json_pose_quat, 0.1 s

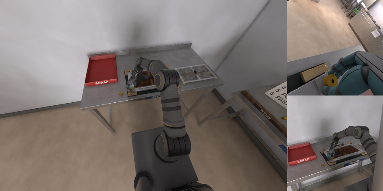R 511 134 42, 0 0 -100, -42 91 0, 21, tips 13 21 104, 20 54 105, 6 55 105. Base. Head -12 54. Camera 11 144 630, 57 -12 -81, -20 -98 0
{"arm": {"position": [0.511, 0.134, 0.042], "rotation": [0.001, 0.213, -0.977, 0.000], "gripper": 0.021, "thumb": [0.013, 0.021, 0.104], "index": [0.020, 0.054, 0.105], "middle": [0.006, 0.055, 0.105]}, "base": [0.000, 0.000, 0.000], "head": [-0.202, 0.950]}

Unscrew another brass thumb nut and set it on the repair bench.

{"arm": {"position": [0.512, 0.135, 0.045], "rotation": [0.002, 0.212, -0.977, 0.000], "gripper": 0.006, "thumb": [0.014, 0.032, 0.101], "index": [0.019, 0.049, 0.103], "middle": [0.005, 0.051, 0.103]}, "head": [-0.203, 0.949]}
